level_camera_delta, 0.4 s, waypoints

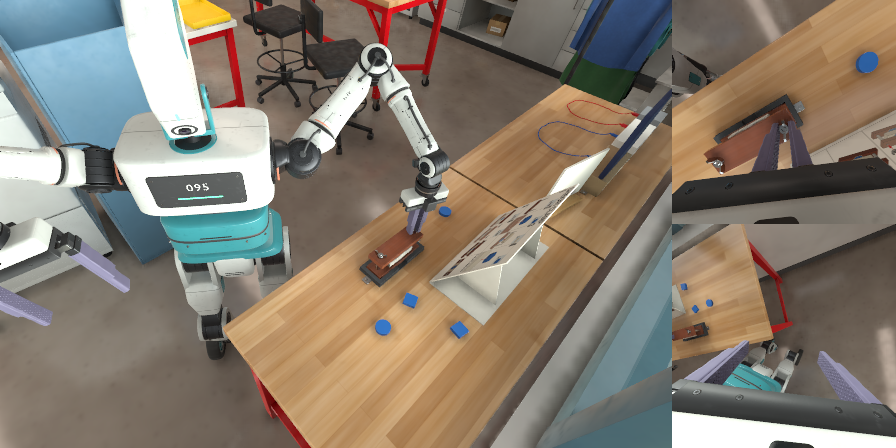R -400 554 303, 25 97 7, -91 26 -32, 128. L 279 850 737, 0 100 0, 93 0 36, 17. Base. Camera 948, 3 75 66, 100 -4 0

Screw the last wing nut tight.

R500500500 L500500500500577500483 B500500500
